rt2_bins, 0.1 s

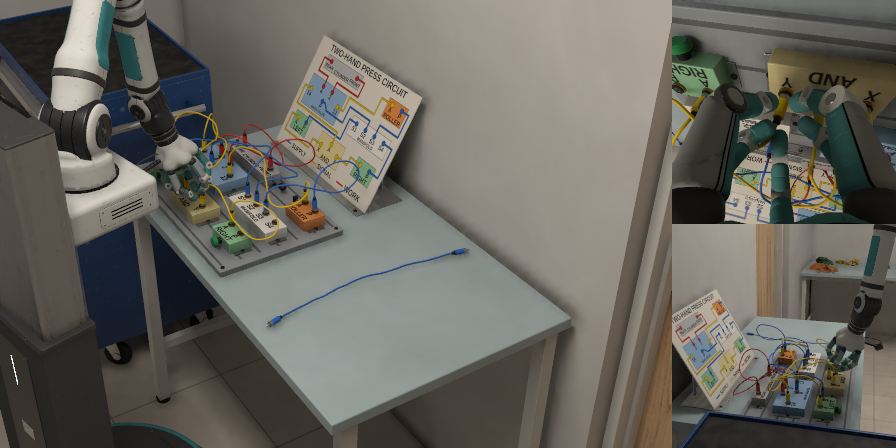R 417 122 93, 27 -26 -93, 87 47 12, 27, tips 0 -22 147, 20 -6 146, 13 18 146, -16 13 142, -17 -4 141. Base. Camera -770 -1561 1346, 58 59 -55, 71 -70 0

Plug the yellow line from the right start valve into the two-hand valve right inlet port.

0 127 129 128 128 128 128 204 128 128 128 128 128 128 128 128 128 128 129 129 128 127 129 128 128 128
